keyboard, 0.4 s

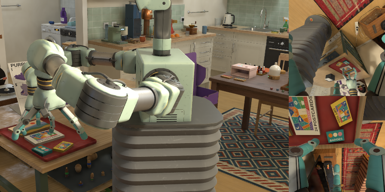R -422 576 1352, 1 100 0, 25 0 -97, 102, tips 0 -59 147, 51 29 147, -51 29 147. L -260 418 971, -2 98 21, -81 10 -57, 142, tips 0 109 127, 95 -55 129, -95 -55 129. Base. Camera 1587, 1 30 95, 100 -3 0

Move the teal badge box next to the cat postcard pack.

R> a3 f48 s3 q5
